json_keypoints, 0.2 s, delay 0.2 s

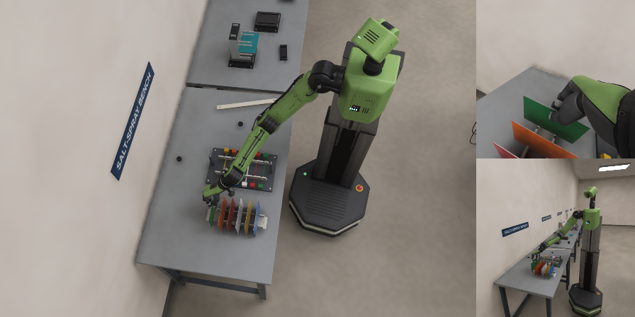R 547 -527 144, 36 5 -93, 24 -97 4, 0, tips 15 39 125, 21 51 126, 4 51 125, -12 49 122. Base. Camera 1069 -81 1881, -40 -21 -89, -32 95 -8
{"arm": {"points": [503.4, -533.1, 255.6, 544.3, -517.5, 143.5, 549.0, -536.9, 144.3], "thumb": [15.2, 38.6, 124.5], "index": [20.9, 51.0, 125.8], "middle": [4.0, 50.7, 124.8], "ring": [-12.5, 48.5, 122.2]}, "base": [0.0, 0.0, 0.000]}

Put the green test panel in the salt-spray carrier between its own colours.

{"arm": {"points": [458.5, -529.0, 265.0, 499.5, -517.9, 152.3, 503.3, -537.5, 153.5], "thumb": [16.0, 51.0, 120.2], "index": [20.1, 44.0, 123.2], "middle": [4.1, 49.4, 124.2], "ring": [-12.0, 46.3, 121.2]}}
